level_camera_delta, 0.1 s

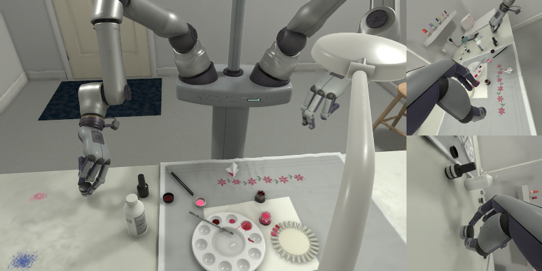R -307 583 549, -41 77 -49, 65 -13 -75, 6, tips 17 29 136, 24 72 138, 5 32 78, -11 28 71. L 300 421 637, -4 100 -4, 81 5 58, 50, tips 17 -19 137, 26 -85 138, 6 -85 138, -11 -30 88. Camera 1372, 1 60 80, 100 -1 0

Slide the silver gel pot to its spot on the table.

R500504500500500500494t502512497i499489496m500500500r500500500 L500500500500500500501t500500500i500500500m500500499r500500500
